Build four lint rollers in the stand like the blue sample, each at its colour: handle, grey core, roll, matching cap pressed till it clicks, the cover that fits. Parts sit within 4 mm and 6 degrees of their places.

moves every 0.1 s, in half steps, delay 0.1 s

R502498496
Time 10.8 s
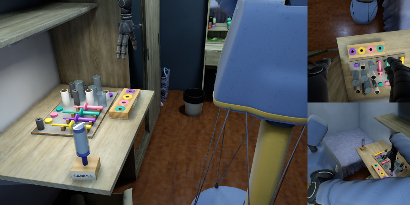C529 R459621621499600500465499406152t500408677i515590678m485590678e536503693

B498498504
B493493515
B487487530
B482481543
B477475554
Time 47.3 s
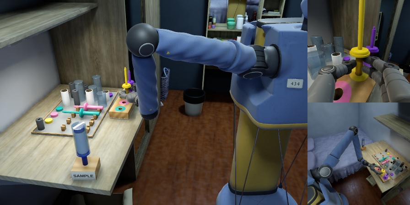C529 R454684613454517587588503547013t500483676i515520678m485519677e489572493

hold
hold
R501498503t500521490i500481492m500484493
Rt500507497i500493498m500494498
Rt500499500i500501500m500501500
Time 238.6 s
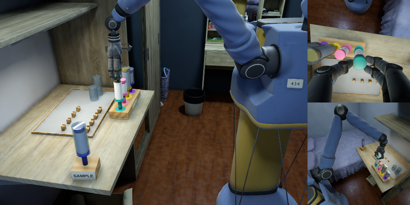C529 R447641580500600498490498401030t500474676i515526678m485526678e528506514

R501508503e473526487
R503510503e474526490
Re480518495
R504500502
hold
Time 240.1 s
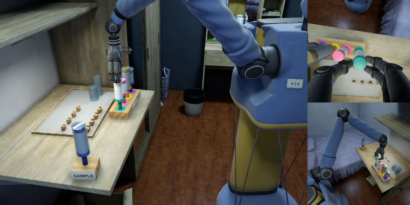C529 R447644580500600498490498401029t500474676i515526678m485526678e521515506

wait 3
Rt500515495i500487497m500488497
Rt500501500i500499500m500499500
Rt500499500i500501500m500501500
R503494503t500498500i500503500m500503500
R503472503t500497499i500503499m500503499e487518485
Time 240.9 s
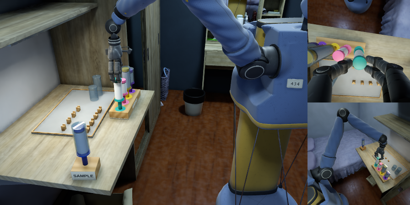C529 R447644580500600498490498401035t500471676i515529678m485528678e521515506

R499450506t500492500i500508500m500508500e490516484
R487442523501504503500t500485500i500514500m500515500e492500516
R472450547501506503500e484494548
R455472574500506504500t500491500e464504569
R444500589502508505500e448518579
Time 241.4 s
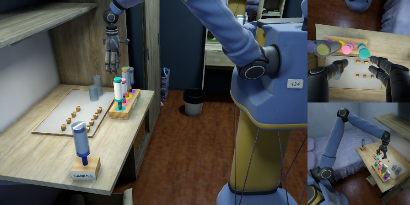C529 R441632589497600499487499401063t500457676i515542678m485542678e519515512

R440516591502508505500e443528581
R441522590502508505500e447530581
R446526583504510506500e457524584
R451528578503510508500
R452532579505510509500
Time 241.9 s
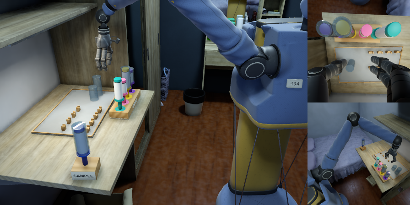C529 R426638611494600501479499402065t500456676i515543678m485543678e509519530

R450540580505510509500
R445548580505510509500e450554570
R447550581504510511500e451558568
R451552578504510511500e456558568
R452554575503510508500e459560569
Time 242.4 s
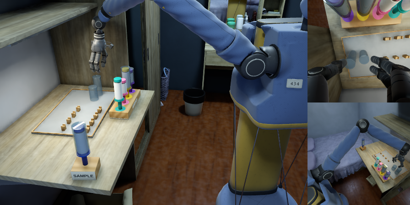C529 R411650633488599503470500405065t500456676i515543678m485543678e499529550

R462546559504508506500e471546564
R474532541504506506500e488524554
R487516523e498510539
R495506511503502503500e499508526
R498500504
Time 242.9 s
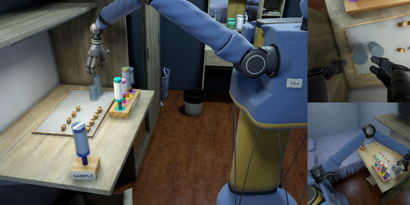C529 R403660646484599506464500407065t500456676i515543678m485543678e495535567

hold
hold
hold
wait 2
R503496497
R504494495
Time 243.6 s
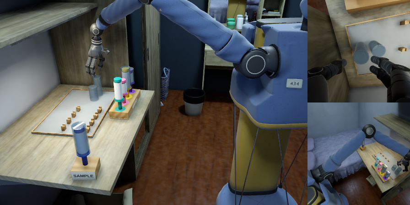C529 R403661647484599506464500407065t500456676i515543678m485543678e495535567

hold
hold
hold
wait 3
R505520494t500505500i500495500m500495500e498506519
R508542488e502504529
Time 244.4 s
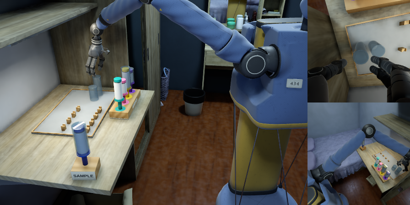C529 R403662646484599506464500407064t500456676i515543678m485543678e496535568

R507544490i500495500e499508530
R502532496t500504500i500495500m500495500e493516521
R502516496t500504500i500495500m500495500e489518510
Rt500504500i500495500m500495500
Rt500504500i500495500m500495500
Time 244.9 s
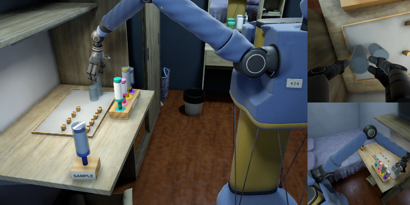C529 R403671645484599506464500407051t500462676i515536678m485536678e497535571

Rt500499500i500495500m500501500
Rt500502500i500498500m500499500
R504492500t500505499i500497499m500497499
R510474498t500506499m500496499
R520448496t500506499i500496499m500496499
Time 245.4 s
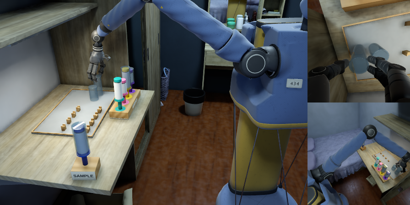C529 R404669645484598506464500407049t500463677i515534678m485535678e498533571

R536422493e525462483
R552406489500502500500e535450477
R559402487500504500500e542446475
R561402486498506499500e545446474
R559406477e539454459
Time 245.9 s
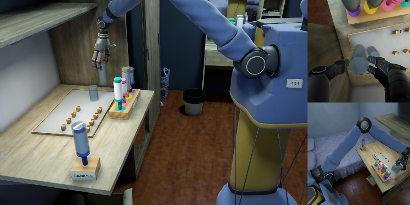C529 R417645642483598507461500408048t500464677i515534678m485535678e510517562

R557410462498504499500e538458447
R551416447501504498500
R548420434501504498500
R545428422498506499500
R541434415e545468435
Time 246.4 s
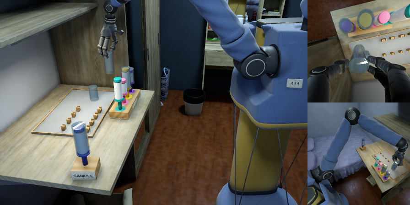C529 R429625629483598508458500409048t500464677i515534678m485535678e522505547

R535440410499504497500e523492412
R529448403499504497500e506514392
R526454400498504499500e497528386
R525460399498504499500e495536387
R525474397498506499500e493544391
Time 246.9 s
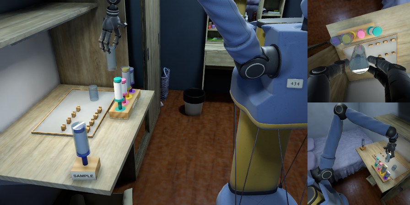C529 R438610601484598509454501411048t500464677i515534678m485535678e531505512

R526490402496508498500e493548400
R519504425496508498500e491542428
R512512455498506499500e491530458
R507512479496504498500e490518484
R506506492e488510497
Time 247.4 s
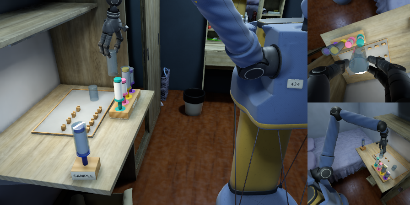C529 R442611582485598510449500414048t500464677i515534678m485535678e531514492

R505500498498502499500e491506500
R503498499
hold
hold
R503498503
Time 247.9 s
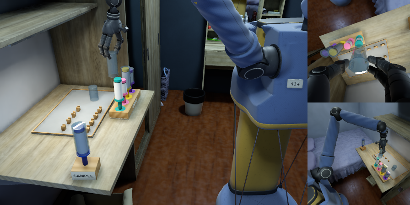C529 R442611582485599509448500414048t500464677i515534678m485535678e531514491

hold
R502498505
R503498508
R503498508
hold
hold
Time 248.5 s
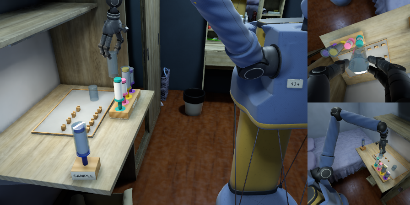C529 R442612583485599509448500414048t500464677i515534678m485535678e530514492

hold
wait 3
R519504493e494514484
R534512485e494528464
R531522486e480544458
R520534494e463556465
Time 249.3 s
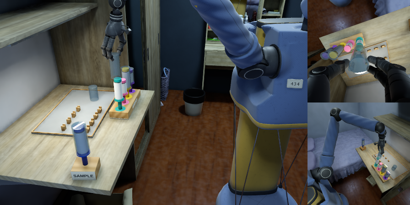C529 R446614580485598509448500414048t500464677i515534678m485535678e531517488

R508546502500500500500e461550480
R502554505e467538491
R505570504e465538495
R505586504e461544493
R504584502e464542497
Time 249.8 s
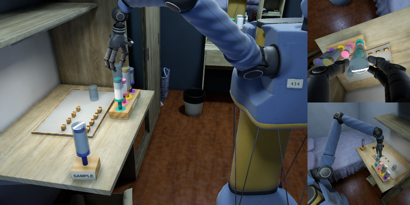C529 R448630580485598509448500414048t500464677i515534678m485535678e523528481

R504568502e470536499
R504546502e478526501
R503528503e484518501
R503512503
hold
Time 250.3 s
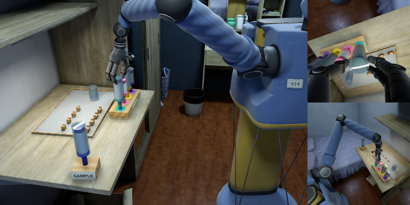C529 R448645580485598509448500414048t500464676i515534678m485535678e517536480

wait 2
Rt500503499i500498499m500498500
R502494501t500499500i500499500m500499500
R502474501t500498500i500502500m500502500
R503448503t500497500i500503500m500503500e508484506
R503420503500498500500t500497500i500505500m500505500e516474509
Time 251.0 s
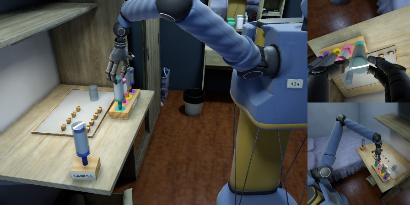C529 R448644579485598509448500414050t500462677i515534678m485535678e518535480

R499406506t500493500i500509500m500507500e518466517
R485430524498494499500t500495500e497472540
R466468546496490498500t500496500i500505500e466488564
R446512563496488498500m500502500e441506581
R438538573496486500500e429520586
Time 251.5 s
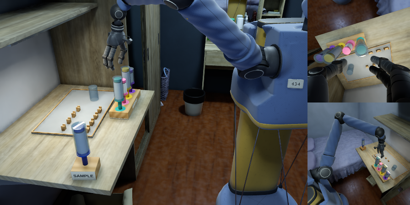C529 R444626584485599508452500412064t500456676i515543678m485542678e519527488

R438550573497486501500
R441552570497486501500
R441554565497486501500e433540588
R441558565497484503500e433550588
R440564563497482503500
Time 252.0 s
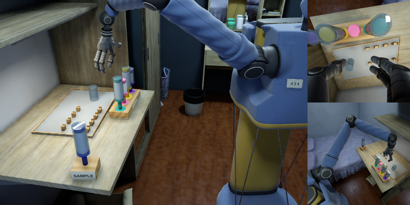C529 R427639603486599502464497407065t500455676i515543678m485543678e502533512

R441568561497482503500
R442570559498482504500
R446566554498484504500e449566582
R460550539498488504500e462556564
R476534524498492504500e475540544
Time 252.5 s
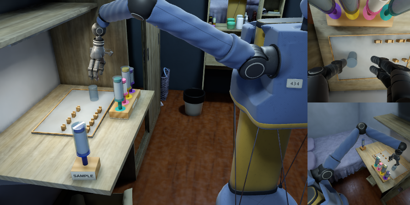C529 R410657619485599497480494402066t500455676i515543678m485543678e488547536

R484522517498494504500e479536532
R484520517499494502500e479538530
R483524518499494502500e489518543
R481526518499494502500e504492559
R481526518499494502500e510482569
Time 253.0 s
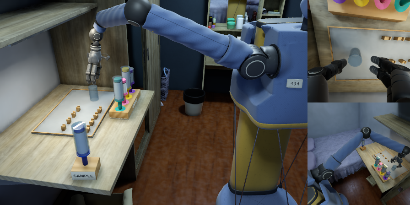C529 R403667625485599493487491401066t500455676i515543678m485543678e485552550

R486520516e506490558
R491510509502498501500e500500538
R497502501502498501500e498504519
R501500498e496510509
Re493512506
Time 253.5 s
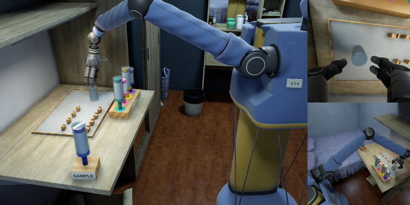C529 R400671628484598492491491401066t500455677i515543678m485543678e487548558

R503496499
hold
hold
hold
R503496495
hold
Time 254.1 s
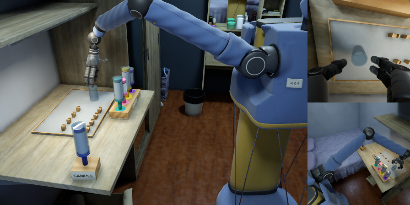C529 R400671628484598493491491401066t500455677i515543678m485543678e487548557

R502496496
hold
hold
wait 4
R503518497t500505500i500495500m500495500e494512517
R503538497e496512527
